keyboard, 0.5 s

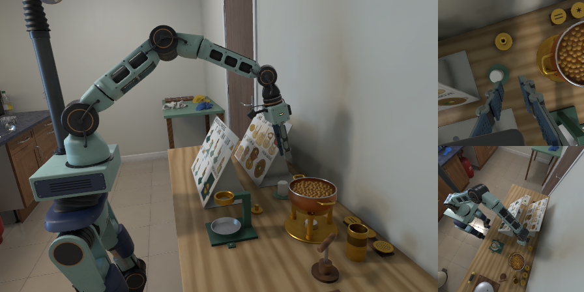R 219 355 978, 23 97 2, 18 -2 -98, 32. Base. Camera 565, -2 31 95, 100 6 0

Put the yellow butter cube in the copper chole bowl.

> a39 f6 w111 i1 l2
